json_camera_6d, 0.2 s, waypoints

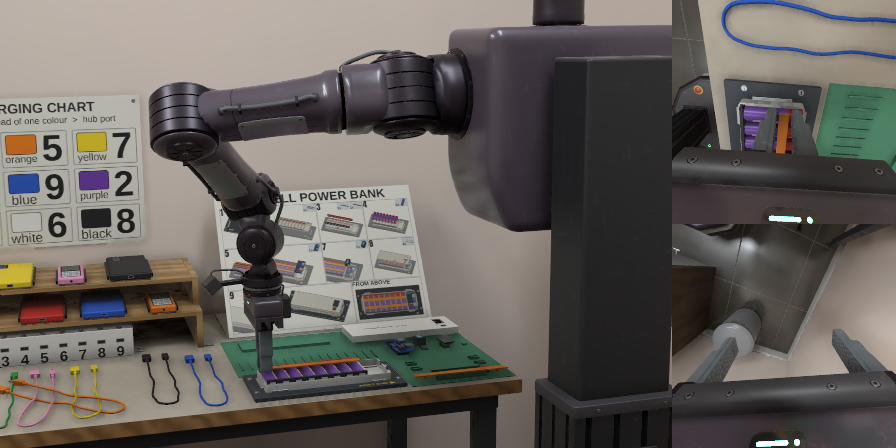R 503 24 2046, 1 98 18, -66 -13 74, 110. L -120 233 1700, 2 98 18, -26 -17 95, 17. Base. Camera 576, -1 -98 -18
{"right": {"position": [0.503, 0.024, 2.046], "rotation": [-0.753, 0.128, -0.646, -0.658, -0.130, 0.742], "gripper": 0.110}, "left": {"position": [-0.120, 0.233, 1.700], "rotation": [-0.966, 0.066, -0.250, -0.258, -0.173, 0.951], "gripper": 0.017}, "base": [0.000, 0.000, 0.000]}

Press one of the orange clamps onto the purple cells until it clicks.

{"right": {"position": [0.503, 0.024, 2.046], "rotation": [-0.753, 0.128, -0.646, -0.658, -0.131, 0.742], "gripper": 0.110}, "left": {"position": [-0.108, 0.231, 1.703], "rotation": [-0.966, 0.066, -0.250, -0.258, -0.173, 0.950], "gripper": 0.017}, "base": [0.000, 0.000, 0.000]}
